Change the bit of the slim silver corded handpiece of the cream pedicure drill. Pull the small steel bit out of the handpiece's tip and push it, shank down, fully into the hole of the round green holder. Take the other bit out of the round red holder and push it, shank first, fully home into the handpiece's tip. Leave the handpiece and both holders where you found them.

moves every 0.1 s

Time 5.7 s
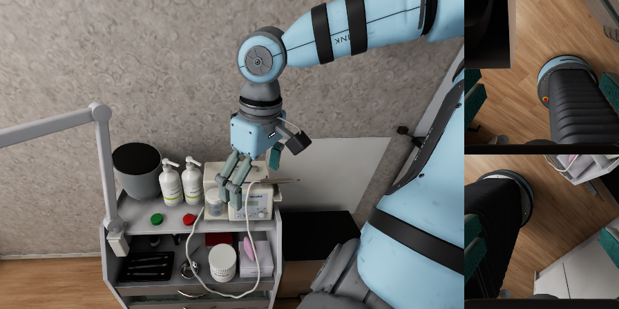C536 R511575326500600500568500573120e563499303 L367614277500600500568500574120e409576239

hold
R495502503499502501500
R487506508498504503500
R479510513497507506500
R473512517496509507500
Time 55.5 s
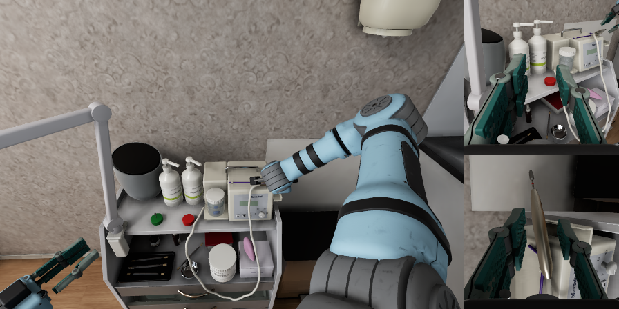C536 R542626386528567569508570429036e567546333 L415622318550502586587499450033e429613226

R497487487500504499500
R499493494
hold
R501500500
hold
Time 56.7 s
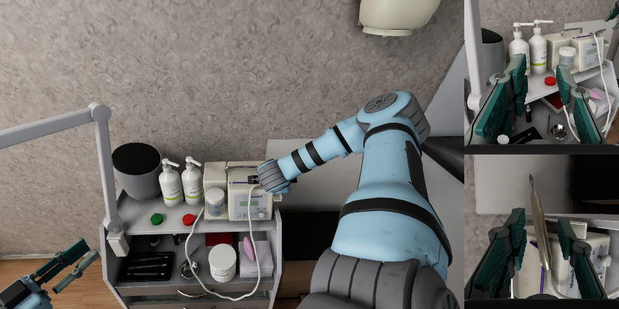C536 R541623382531567568506570429035e567545332 L415622318550502587587499450033e429613226

done
